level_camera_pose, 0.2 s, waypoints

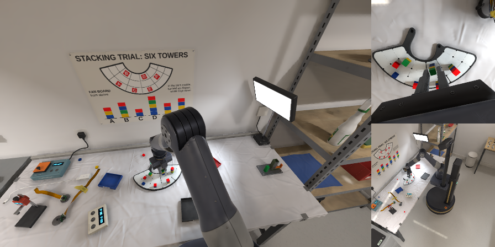R -129 708 477, 0 100 0, 83 0 56, 21. Base. Head -8 38. Camera 758, 0 62 79, 100 0 0
R468677369500600500583500556021 B500500500 E500500

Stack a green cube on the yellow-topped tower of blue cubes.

R468677369499600500583501555029
